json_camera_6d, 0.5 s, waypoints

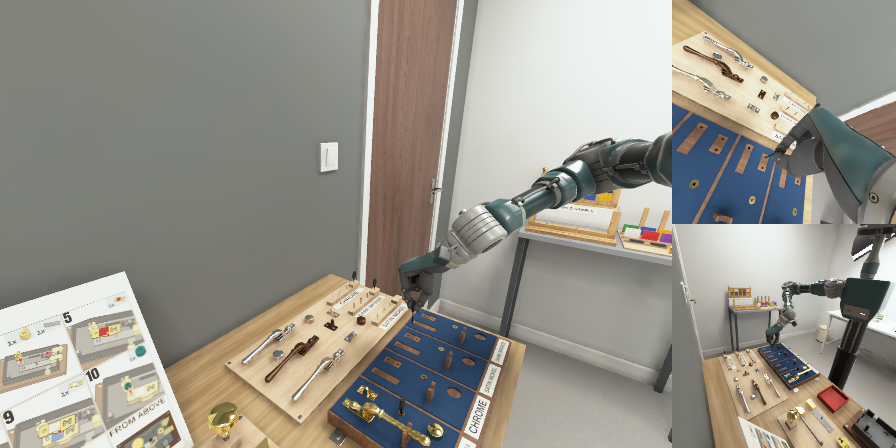R 172 178 674, -1 95 30, -72 -22 65, 0, tips 15 38 124, 16 53 126, 6 45 63, -10 43 56, -22 42 51. Base. Camera 484, 1 -95 -30
{"arm": {"position": [0.172, 0.178, 0.674], "rotation": [-0.690, 0.209, -0.693, -0.723, -0.219, 0.655], "gripper": 0.000, "thumb": [0.015, 0.038, 0.124], "index": [0.016, 0.053, 0.126], "middle": [0.006, 0.045, 0.063], "ring": [-0.010, 0.043, 0.056], "little": [-0.022, 0.042, 0.051]}, "base": [0.000, 0.000, 0.000]}

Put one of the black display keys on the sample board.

{"arm": {"position": [0.169, 0.214, 0.579], "rotation": [-0.689, 0.209, -0.694, -0.724, -0.214, 0.655], "gripper": 0.000, "thumb": [0.016, 0.047, 0.121], "index": [0.018, 0.043, 0.122], "middle": [0.006, 0.045, 0.063], "ring": [-0.010, 0.043, 0.056], "little": [-0.021, 0.042, 0.051]}, "base": [0.000, 0.000, 0.000]}
